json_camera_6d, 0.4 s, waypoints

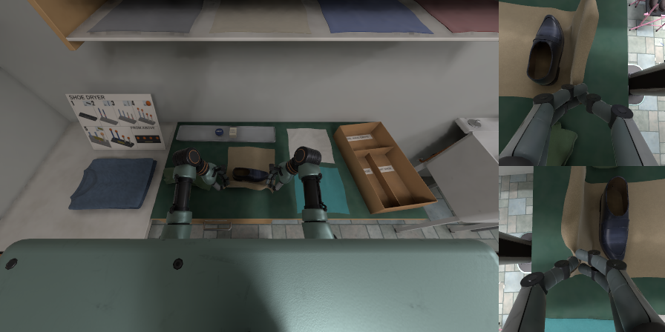R 94 75 762, -46 45 76, 0 -86 51, 0, tips 0 -14 144, 12 -1 146, -12 1 143. L -108 80 755, 46 45 76, 0 86 -51, 0, tips 0 2 143, 12 0 143, -12 -10 146. Base. Head 0 60. Camera 801, 0 -49 -87
{"right": {"position": [0.094, 0.075, 0.762], "rotation": [-0.886, -0.237, -0.399, 0.002, -0.863, 0.506], "gripper": 0.000, "thumb": [0.000, -0.014, 0.144], "index": [0.012, -0.001, 0.146], "middle": [-0.012, 0.001, 0.143]}, "left": {"position": [-0.108, 0.080, 0.755], "rotation": [0.887, -0.236, -0.397, 0.001, 0.861, -0.509], "gripper": 0.000, "thumb": [0.000, 0.002, 0.143], "index": [0.012, 0.000, 0.143], "middle": [-0.012, -0.010, 0.146]}, "base": [0.000, 0.000, 0.000], "head": [0.000, 1.052]}

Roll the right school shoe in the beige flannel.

{"right": {"position": [0.095, 0.038, 0.773], "rotation": [-0.886, -0.256, -0.387, 0.002, -0.836, 0.549], "gripper": 0.000, "thumb": [0.000, 0.006, 0.134], "index": [0.012, -0.018, 0.135], "middle": [-0.012, -0.009, 0.138]}, "left": {"position": [-0.109, 0.043, 0.763], "rotation": [0.886, -0.255, -0.388, 0.001, 0.836, -0.549], "gripper": 0.000, "thumb": [0.000, -0.015, 0.132], "index": [0.012, 0.011, 0.137], "middle": [-0.012, 0.009, 0.137]}, "base": [0.000, 0.000, 0.000], "head": [-0.002, 1.052]}
